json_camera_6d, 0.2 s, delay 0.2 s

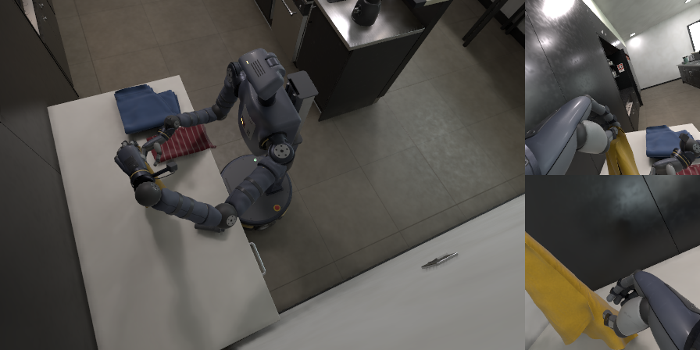R -494 -48 1386, 14 98 -14, -95 9 -31, 17, tips 16 34 122, 21 64 124, 4 68 125, -12 69 121, -28 71 109. L -427 -87 1053, -24 -28 93, 53 76 37, 0, tips 14 -50 120, 22 -58 125, 5 -58 125, -13 -52 122, -28 -53 109. Base. Camera 2252, 11 -41 -90
{"right": {"position": [-0.494, -0.048, 1.386], "rotation": [0.286, -0.180, -0.941, -0.948, 0.091, -0.305], "gripper": 0.017, "thumb": [0.016, 0.034, 0.122], "index": [0.021, 0.064, 0.124], "middle": [0.004, 0.068, 0.125], "ring": [-0.012, 0.069, 0.121], "little": [-0.028, 0.071, 0.109]}, "left": {"position": [-0.427, -0.087, 1.053], "rotation": [0.810, -0.586, 0.035, 0.534, 0.760, 0.372], "gripper": 0.000, "thumb": [0.014, -0.050, 0.120], "index": [0.022, -0.058, 0.125], "middle": [0.005, -0.058, 0.125], "ring": [-0.013, -0.052, 0.122], "little": [-0.028, -0.053, 0.109]}, "base": [0.000, 0.000, 0.000]}

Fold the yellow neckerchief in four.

{"right": {"position": [-0.484, -0.030, 1.381], "rotation": [0.252, -0.197, -0.948, -0.961, 0.064, -0.269], "gripper": 0.026, "thumb": [0.015, 0.026, 0.124], "index": [0.021, 0.067, 0.125], "middle": [0.004, 0.067, 0.125], "ring": [-0.012, 0.068, 0.121], "little": [-0.028, 0.070, 0.109]}, "left": {"position": [-0.427, -0.087, 1.053], "rotation": [0.810, -0.586, 0.035, 0.533, 0.760, 0.372], "gripper": 0.000, "thumb": [0.020, -0.078, 0.102], "index": [0.019, -0.034, 0.114], "middle": [0.005, -0.046, 0.120], "ring": [-0.013, -0.052, 0.122], "little": [-0.028, -0.054, 0.109]}, "base": [0.000, 0.000, 0.000]}
